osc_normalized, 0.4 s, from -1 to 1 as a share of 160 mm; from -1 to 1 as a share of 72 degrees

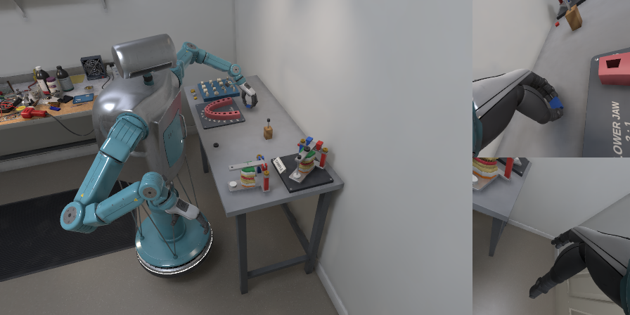R 318 -395 111, -9 0 -100, 100 0 -9, 96, tips 15 -12 123, 21 106 124, 4 106 125. L 391 583 29, 0 0 -100, -94 33 0, 23, tips 15 -27 124, 24 -65 125, 7 -65 125. Base. Camera 621 -992 963, -15 75 -65, 98 17 -4

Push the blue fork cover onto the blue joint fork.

[0.000, 0.000, 0.000, 0.000, 0.000, 0.000, -1.00, 0.000, 0.000, 0.000, 0.000, 0.000, 0.000, 0.000, 0.000, 0.000, 0.122, -0.527, 0.182, -0.005, -0.002, 0.061, 0.82, 0.000, 0.000, 0.000, 0.000, 0.000, 0.000, 0.000, 0.000, 0.000, 0.000, 0.000, 0.000]
